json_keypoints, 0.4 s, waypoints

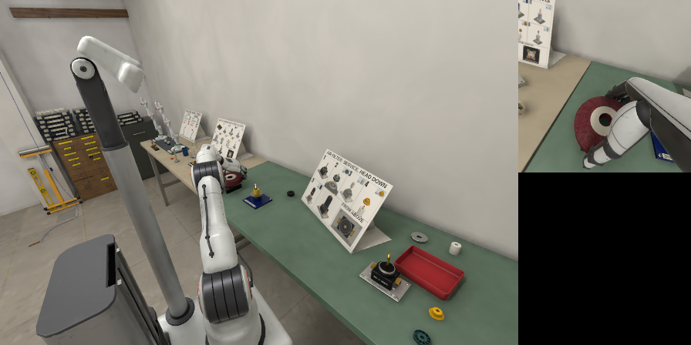R 409 802 74, 0 37 -93, 100 0 0, 136, tips 22 -16 175, 31 151 176, 5 149 178, -18 144 173, -39 143 148. Base. Camera -22 -403 715, 42 79 -44, 86 -51 -10
{"arm": {"points": [409.7, 757.3, 185.0, 331.2, 802.0, 73.8, 487.5, 802.4, 73.6], "thumb": [22.1, -15.8, 174.5], "index": [30.5, 151.4, 175.7], "middle": [4.8, 148.8, 177.6], "ring": [-18.0, 143.9, 172.7], "little": [-39.3, 143.0, 148.1]}, "base": [0.0, 0.0, 0.000]}

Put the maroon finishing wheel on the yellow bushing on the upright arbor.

{"arm": {"points": [419.7, 701.8, 230.6, 347.7, 751.2, 119.5, 496.7, 742.7, 119.4], "thumb": [18.1, 18.2, 178.5], "index": [28.5, 125.4, 181.7], "middle": [6.0, 131.8, 178.9], "ring": [-17.6, 137.9, 173.7], "little": [-38.8, 142.5, 148.2]}, "base": [-0.1, 0.1, 0.000]}
